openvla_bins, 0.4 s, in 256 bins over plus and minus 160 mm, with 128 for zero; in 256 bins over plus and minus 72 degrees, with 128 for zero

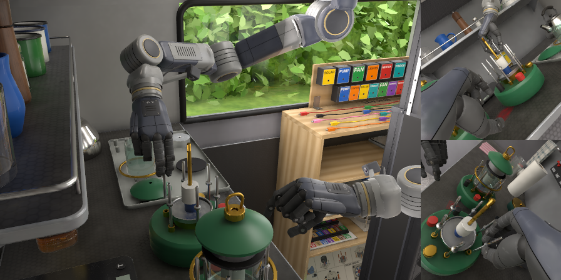R -93 56 733, 3 94 33, 25 32 -92, 4, tips 15 37 124, 24 56 125, 6 55 125, -10 43 56, -22 42 51. L 133 152 693, -64 68 36, 77 62 19, 29, tips 15 -16 124, 15 -77 125, 6 -44 74, -10 -40 66, -21 -39 59. Base. Camera 503, 0 -92 -40

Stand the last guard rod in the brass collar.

129 144 130 128 128 128 0 128 128 128 128 128 128 128 128 128 128 128 128 128 128 128 128 128 128 128 128 128 76 128 128 128 128 128 128 128 128 128 128 128 128 128 128 128 128 128 128
